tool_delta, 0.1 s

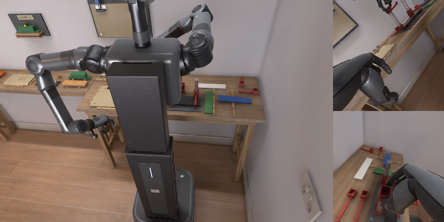R -22 787 1136, 10 93 36, 93 4 -35, 13, tips 17 25 123, 25 65 125, 6 45 64, -14 43 57. L -416 949 891, 11 95 29, -51 30 -81, 32, tips 17 -13 123, 26 -79 125, 6 -44 75, -13 -40 67. Base. Camera 1772, -5 68 73, 100 7 0

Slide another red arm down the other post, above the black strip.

R498501502500500500487t504522493i498478492m500500500r500500500 L500500500t500500500i500500500m500500500r500500499
